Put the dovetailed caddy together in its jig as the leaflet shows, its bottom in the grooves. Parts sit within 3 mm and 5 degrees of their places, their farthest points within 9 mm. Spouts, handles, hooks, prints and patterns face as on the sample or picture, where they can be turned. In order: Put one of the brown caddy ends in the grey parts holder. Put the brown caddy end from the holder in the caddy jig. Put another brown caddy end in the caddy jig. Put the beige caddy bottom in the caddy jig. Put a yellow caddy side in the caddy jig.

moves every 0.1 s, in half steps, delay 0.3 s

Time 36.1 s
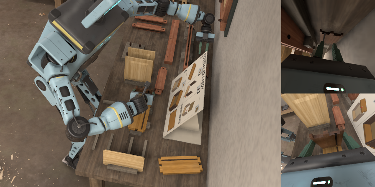C546 R528822562515551585598500483089e454794475 L620831661490569429597492479027e550777700

hold
hold
R498482500 L503514494
R497462496 L506528487498498500500
R495452480495504507500 L507538481
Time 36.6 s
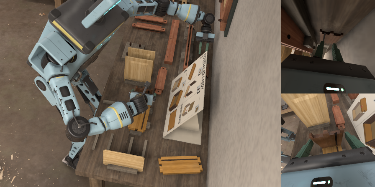C546 R528822562515552584598499483104e455794475 L620831661490569429597492479027e550777700

R491454463492510515460 L507542479
R485468446487516524460e482448470 L506536483
R481486434486518528460e476448471 L503528492
R480492430484520528460 L502522498500500500500
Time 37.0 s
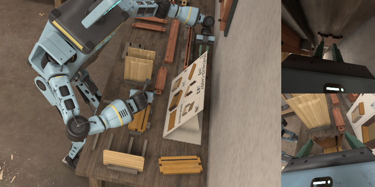C546 R527813558515555582598504479097e454788472 L621838657491569428598492480027e552781695

R480492430484520528472 L500518500
R478490430484522528500 L500510500
R478490430483522526500 L500506500500500500473
R480488430481522525500
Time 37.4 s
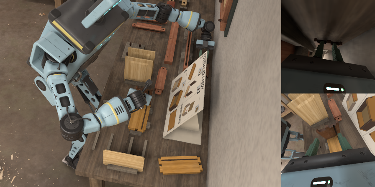C546 R523810544514567573591520464040e448778466 L622843656491568428598492480027e553784692

R482488430481524525500
R480486428483526525500e474460487
R480488428483526523500
R480486428481526521500
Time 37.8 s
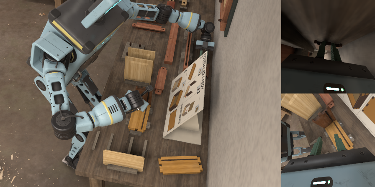C546 R519808530512577563580530448040e442770463 L622844656491568427598492480014e554784691

R480488430481528521500
R480490430483528521500
R480492430482528519500
R480494428480530517500
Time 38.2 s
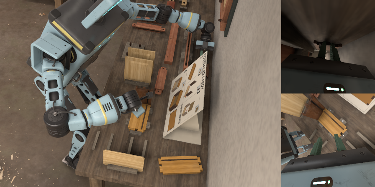C546 R514805513510587548560534427040e437764461 L622844656491568427598492480014e553784691

R480496428480530517500e479476497
R480498428482530515500
R480502428482530513500
R478510428480530513500
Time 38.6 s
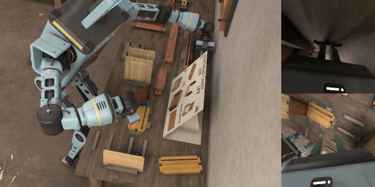C546 R510804500507593536540530414040e432759460 L622844656491568427598492480014e553784691

R480514428479532511500
R482516428479532509500
R480520428479532509500
R481520432481530507500
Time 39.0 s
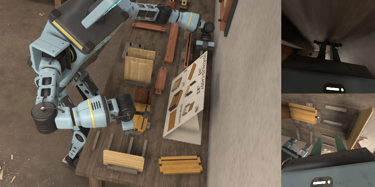C546 R505805482504598519514518403040e427758460 L622844656491568427598492480014e553784691

R481520438483528506500e488496500
R485516452486522504500
R492510469490514503500
R496504486494506503500
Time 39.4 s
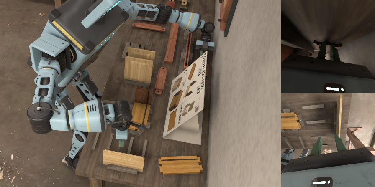C546 R500809468501600505490505401040e423758460 L622844656491568427598492480014e553784691

R499502496
hold
hold
hold
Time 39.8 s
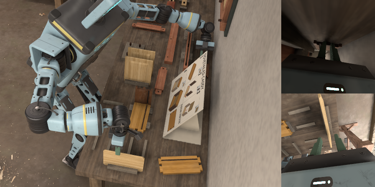C546 R499811463500600500484500401040e423758460 L622844656491568427598492480014e553784692

hold
R502500502
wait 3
L500484500
L500462500
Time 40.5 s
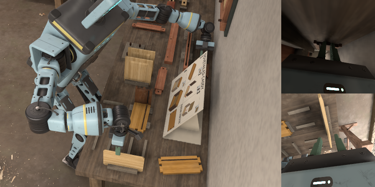C546 R499811463500600500484500401040e423758460 L622844656491568427598492480014e553784692

R500500500 L494432497499504496500
L485412490499510490500
L474402483498516484500e472448558
L463400477496520482500
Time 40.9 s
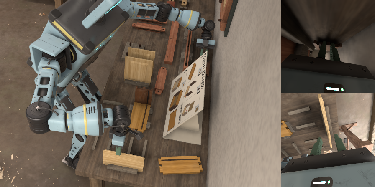C546 R500811464500600500484500401040e423758460 L621836655490569428597491479014e552781697

L456402474495522480500
L454406470495524478500
L451408464495524476500
L448410461495524476500
